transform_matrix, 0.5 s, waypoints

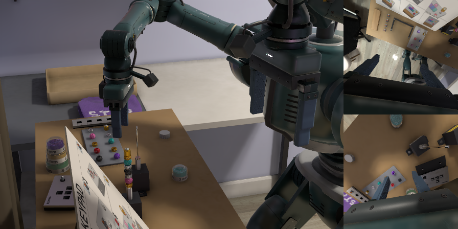R 457 -189 119, 1 1 -100, 52 85 1, 60. L 351 301 329, 0 0 -100, 0 -100 0, 110. Base. Camera 763 872 654, -35 -84 -42, -92 39 0
right matrix: -0.854 0.520 0.005 0.457 0.520 0.854 0.005 -0.189 -0.002 0.007 -1.000 0.119; gripper: 0.060
left matrix: 1.000 0.000 0.000 0.351 0.000 -1.000 0.000 0.301 0.000 0.000 -1.000 0.329; gripper: 0.110
base: 0.000 0.000 0.000

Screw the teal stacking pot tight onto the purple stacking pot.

right matrix: -0.917 -0.399 -0.007 0.380 -0.399 0.917 0.007 -0.122 0.003 0.009 -1.000 0.101
left matrix: 1.000 0.000 0.001 0.351 0.000 -1.000 0.000 0.301 0.001 0.000 -1.000 0.328
